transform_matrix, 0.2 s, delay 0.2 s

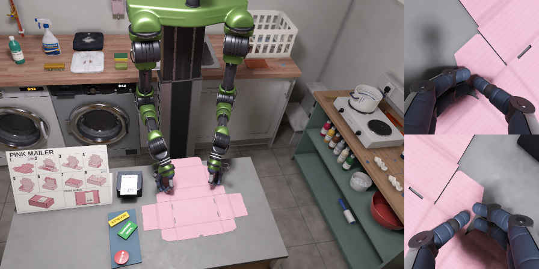R 453 -208 23, 27 -15 -95, -79 -60 -13, 4, tips 0 -11 146, 12 10 146, -12 10 146. L 474 60 22, 30 7 -95, 61 -78 14, 4, tips 0 11 145, 12 -10 146, -12 -10 146. Base. Camera 1364 -410 1354, -66 27 -70, 28 95 9
right matrix: 0.552 -0.789 0.271 0.453 -0.786 -0.601 -0.148 -0.208 0.279 -0.131 -0.951 0.023; gripper: 0.004; thumb: 0.000 -0.011 0.146; index: 0.012 0.010 0.146; middle: -0.012 0.010 0.146
left matrix: 0.731 0.613 0.299 0.474 0.624 -0.778 0.070 0.060 0.275 0.135 -0.952 0.022; gripper: 0.004; thumb: 0.000 0.011 0.145; index: 0.012 -0.010 0.146; middle: -0.012 -0.010 0.146
base: 0.000 0.000 0.000

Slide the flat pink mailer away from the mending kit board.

right matrix: 0.573 -0.773 0.270 0.453 -0.773 -0.620 -0.134 -0.168 0.271 -0.132 -0.953 0.022; thumb: 0.000 -0.012 0.145; index: 0.012 0.009 0.145; middle: -0.012 0.009 0.145
left matrix: 0.709 0.641 0.295 0.463 0.650 -0.756 0.081 0.081 0.275 0.134 -0.952 0.022; thumb: 0.000 0.010 0.146; index: 0.012 -0.010 0.147; middle: -0.012 -0.010 0.147
